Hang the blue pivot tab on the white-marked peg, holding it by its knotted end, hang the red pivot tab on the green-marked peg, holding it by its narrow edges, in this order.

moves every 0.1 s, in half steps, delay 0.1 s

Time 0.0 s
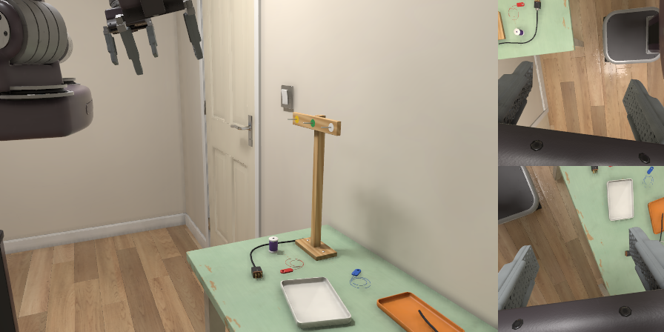C515 R464501422518594529595476520094e401407426 L423499512520595474402517489094e355408510

hold
B500496503
B499487509
B497475517
B496463526
R504502484 B495453533
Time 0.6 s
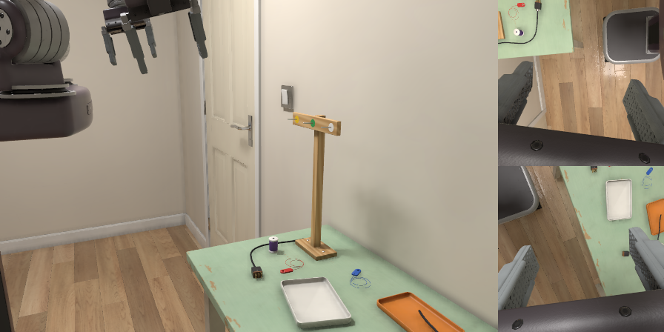C515 R467501420517594529594476524094e404407421 L423499508521594475403517485094e355408504

B495446538
B495441541
B495439542
B495440542
B496445539
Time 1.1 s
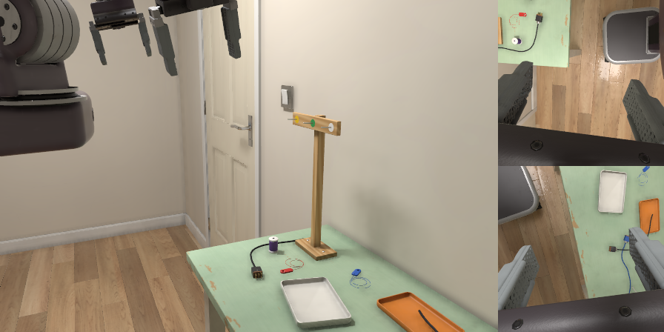C515 R483501403512594532590476537094e418407398 L426499484524595479406517471094e359408473

L499500506 B496451535
B496459529
B497470521
B498483512
hold
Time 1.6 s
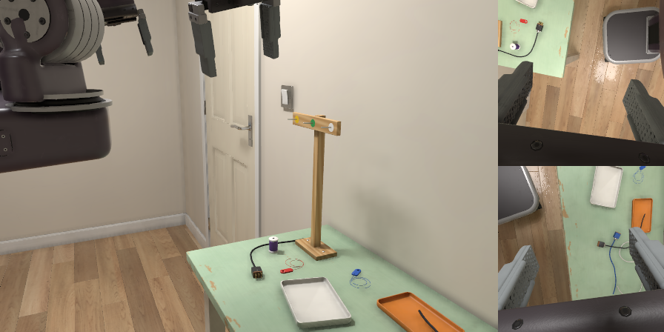C515 R496502394508594533585476547094e433407381 L431499468526595482410517461094e365408448

hold
hold
hold
hold
hold
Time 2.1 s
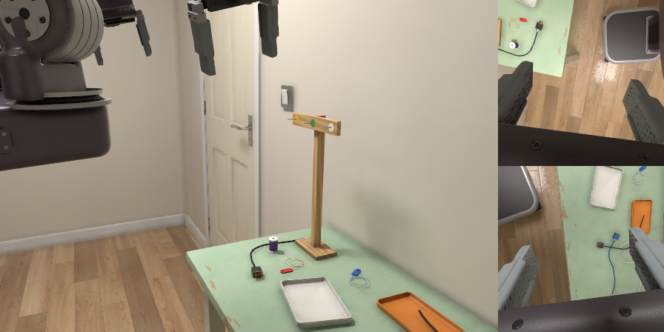C515 R495501396509594533585476547094e434407380 L429499469526595481410517460094e366408447

hold
hold
hold
hold
R500500502
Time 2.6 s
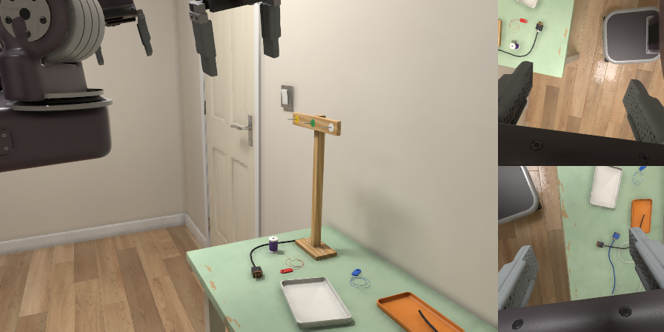C515 R496501395509594533585476547094e434407380 L430499469526595481410517460094e366408447

R500508500e500508500 L500508500e500508500
R500518498e500518500 L500518498e500518500
R500528500e498530500 L500528500e498530500
R500536500e500538500 L500536502e500538500
R500544502e502542500 L500544502e502542502
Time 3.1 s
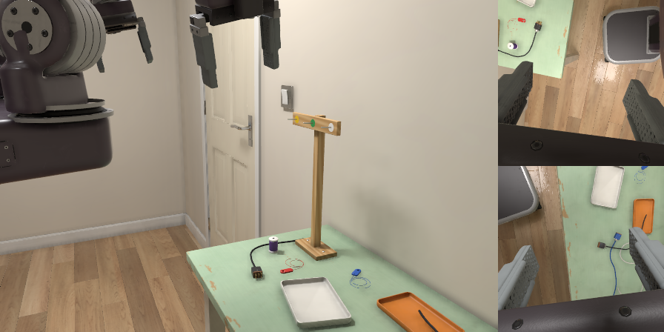C515 R496507395509594533585476547094e435411380 L430504468526595482410517460094e366412447

R500552502e508542499 L500552500e506542505
R500548500e504542500 L500548500e504540502
R498540500e500542500 L500540500e500540500
R498538500e498540500 L498540500e498540500
R498540500e500540500 L498540500e500542500
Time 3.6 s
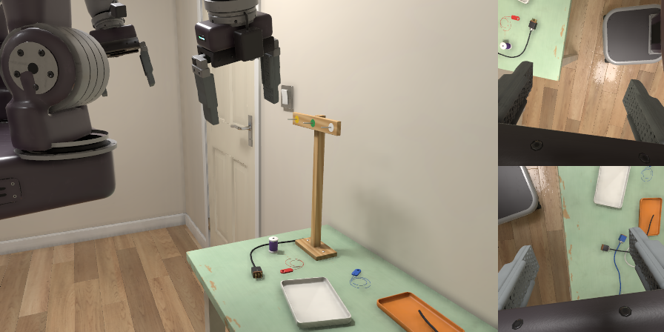C515 R496519395509594533585476547094e436423380 L430517468526595481410517460094e367423448

R500538500e500540500 L498538502e498542498
R500540500e500542500 L500538502e498542500
R500540500e500542500 L500540500e500542500
R500542500e500542500 L500542500e500542500
R498542502e500542500 L500542500e500542500
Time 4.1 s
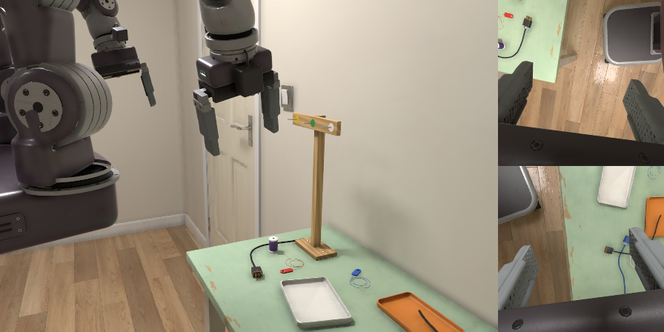C515 R496531395509594533585476547094e436434380 L430528468526595481410517460094e367435448

R498540502e500542500 L500542500e500542500
R500538500e498542500 L500540500e500542500
R500540500e500542500 L498540502e500542500
R500538500e498542500 L498538502e498542500
R500540500e498542500 L500538500e498542500
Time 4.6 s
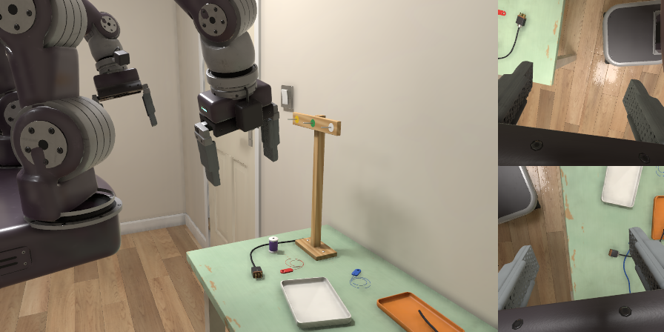C515 R496542395509594533585476547094e436445380 L430540469526595481410517460094e367446448

R498542500e500542500 L500542500e500542500
R498540502e500542500 L500542500e500542500
R500534502e496542500 L500534500e496542498
R500524500e492538501 L500524500e492538495
R500512500e494522499 L498514500e496522498
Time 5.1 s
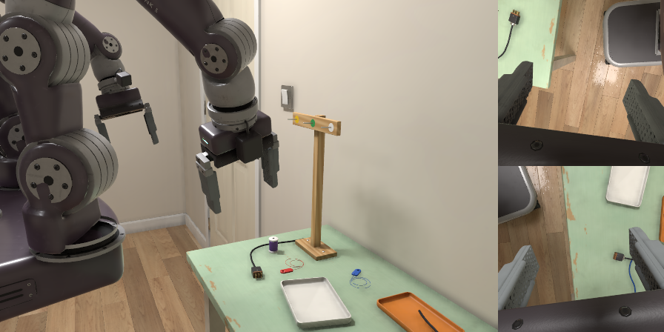C515 R496553395508594533585476547094e435457380 L430550468526595481410517460094e366458447

R500504500 Le500506500
hold
hold
L500500502
hold
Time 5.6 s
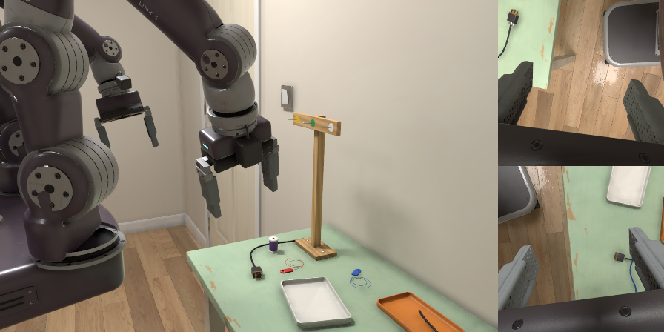C515 R496554395509594533585476547094e434460380 L430551468526595481410517460094e366461447

R502500504
R511504513502500500500 L500500500
R522508524504502500495
R533514535504504500500
R542518548506506501495
R551524559510512501500
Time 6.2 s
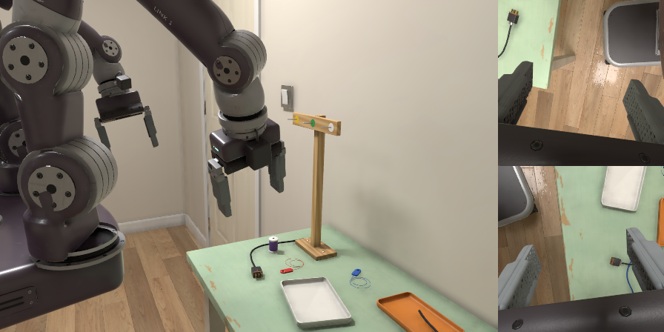C515 R500556400509593535586475545089e440460380 L430551468526595482410517460094e366461447

R558530568514518503495
R561536574518522504500
R565540577520528506494
R563542574520530506500
R563544572520530506495
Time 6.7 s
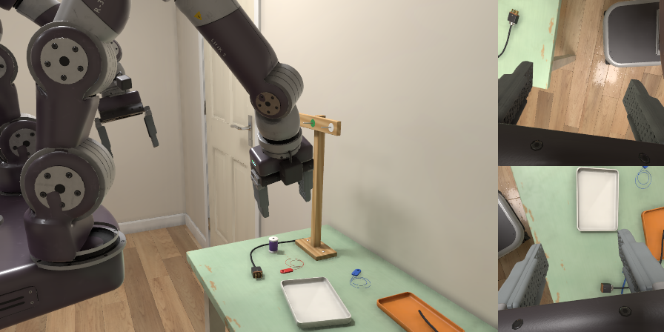C515 R516565419511589544593476527073e461465384 L430551469526595482410517460094e366461447

R563546570520530506500
R563548570520530506496
R561550570518530506500
R562552568518532506500
R560552566518532504500
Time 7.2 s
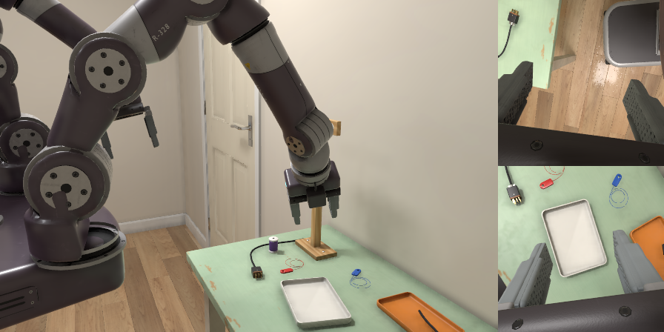C515 R533579438518582554598481497064e481478394 L430551469526595482410517460094e366461447

R560554566518532504500
R560558564518532504500
R558560562518532504500
R556562560518532504500
R555564558518532504500
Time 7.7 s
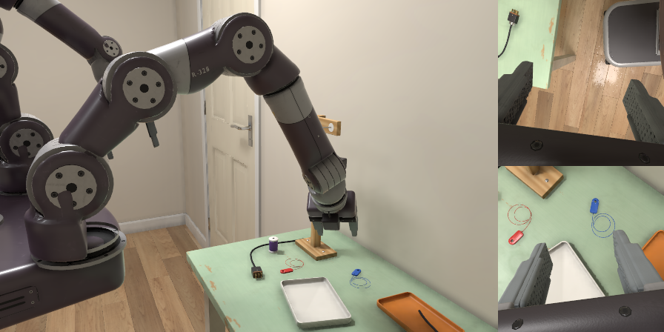C515 R550596457529575559594491466064e494497405 L430551469526595482410517460094e366461447

R553566555518530502500
R549566551516526500500
R540564542512522499500
R531556533508516497500
R522546522505510494500
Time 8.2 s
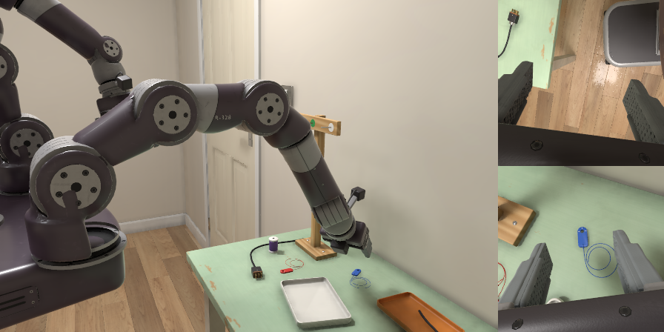C515 R563615471541568561582500443064e501521415 L430551469526595482410517460094e366461447

R515536515504506496500
R509524509502504498500
R504512504
R500504502500502498500
R500498500
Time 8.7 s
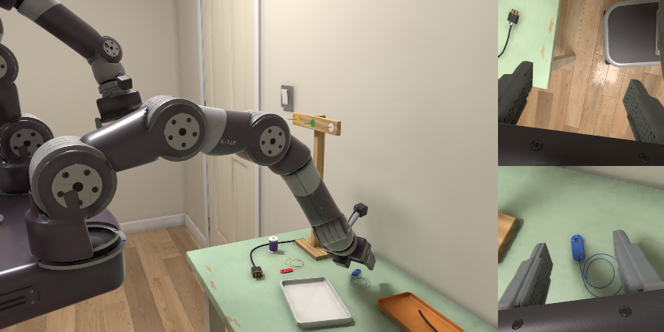C515 R567624476546566560579500439064e501533418 L430551469526595481410517460094e366461447

hold
hold
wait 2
R498496500
hold
hold
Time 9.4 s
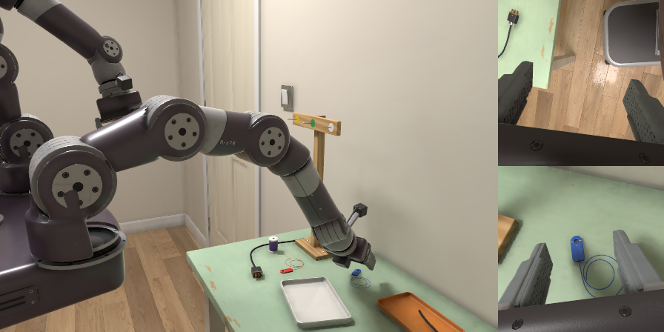C515 R567624476546565560579500439064e501533418 L430551469526595481410517460094e366461447

R499504506500500500478
R501512514500500498464
R500520518
R500522518502498500500
R501522512
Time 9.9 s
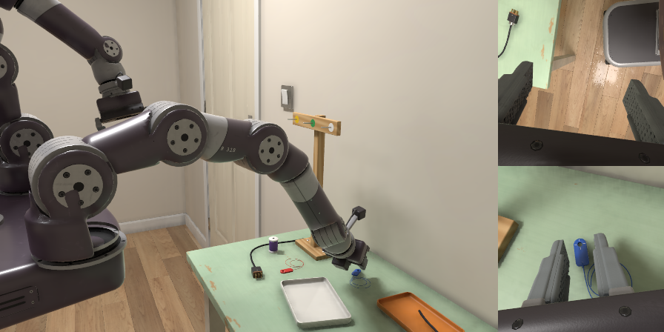C515 R567627479546565560579500439028e501537420 L430551469526595481410517460094e366461447

R500520504
R498518500
R498514500
R500510500
R498506498
